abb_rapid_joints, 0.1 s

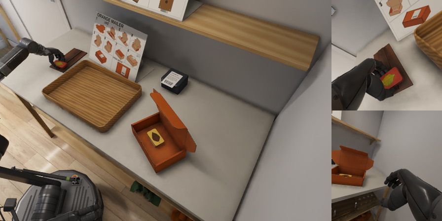R joints 53 76 -72 130 4 -30 97, 457 -200 203, 43 45 -78, 86 6 50, 42, tips 15 19 124, 21 75 125, 4 76 125, -12 76 122, -27 78 109. L joints -39 25 74 94 44 -63 4, 37 730 28, 1 1 -100, -45 -89 -1, 46, tips 16 -17 124, 21 -79 125, 4 -78 125, -13 -77 122, -27 -79 109. Torso joints 307. Base. Camera 678 -362 894, 3 62 -78, 100 -4 1
T_ROB_R: MoveAbsJ [53.3,75.9,-71.7,129.9,3.6,-30.4,97.1], vmax, fine, tool0;
T_ROB_R: g_MoveTo 41.7;
T_ROB_R: Set_thumb [15.2,18.5,124.2];
T_ROB_R: Set_index [21.2,75.0,125.2];
T_ROB_R: Set_middle [4.4,75.5,124.9];
T_ROB_R: Set_ring [-12.4,75.7,121.6];
T_ROB_R: Set_little [-27.4,77.7,109.0];
T_ROB_L: MoveAbsJ [-38.9,25.0,74.0,93.5,43.8,-62.5,4.5], vmax, fine, tool0;
T_ROB_L: g_MoveTo 46.4;
T_ROB_L: Set_thumb [15.7,-17.1,124.1];
T_ROB_L: Set_index [21.0,-78.8,124.9];
T_ROB_L: Set_middle [4.2,-78.2,124.7];
T_ROB_L: Set_ring [-12.7,-77.0,121.9];
T_ROB_L: Set_little [-27.1,-78.9,109.1];
Set_torso [306.8];
Set_base [0.0,0.0,0.0];

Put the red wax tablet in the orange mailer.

T_ROB_R: MoveAbsJ [53.2,75.9,-71.7,129.9,3.4,-30.3,97.3], vmax, fine, tool0;
T_ROB_R: g_MoveTo 41.8;
T_ROB_R: Set_thumb [15.3,18.9,124.5];
T_ROB_R: Set_middle [4.4,75.6,124.9];
T_ROB_R: Set_ring [-12.3,75.7,121.6];
T_ROB_R: Set_little [-27.5,77.8,109.0];
T_ROB_L: MoveAbsJ [-40.7,26.5,76.3,96.0,45.0,-66.5,6.1], vmax, fine, tool0;
T_ROB_L: g_MoveTo 30.8;
T_ROB_L: Set_thumb [16.0,-32.4,121.4];
T_ROB_L: Set_index [21.0,-71.2,124.2];
T_ROB_L: Set_middle [4.2,-74.1,124.1];
T_ROB_L: Set_ring [-12.6,-74.1,121.7];
T_ROB_L: Set_little [-27.1,-77.0,109.1];
Set_base [0.2,-0.1,0.0];
